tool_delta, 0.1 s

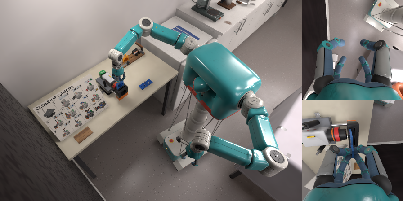R -180 1020 857, 1 100 -6, -3 -6 -100, 5, tips 0 -8 117, 9 0 119, 0 10 119, -10 0 119. L 241 933 297, 0 100 0, -24 0 97, 53, tips 0 33 123, 33 0 123, 0 -33 123, -33 0 123. Base. Camera 2064, 4 83 56, 100 -4 0

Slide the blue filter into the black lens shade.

R499499505500500500495t500526475i464500456m500462455r539500454 L500500500500500500499t500500500i500500500m500500500r500500500 B500500500
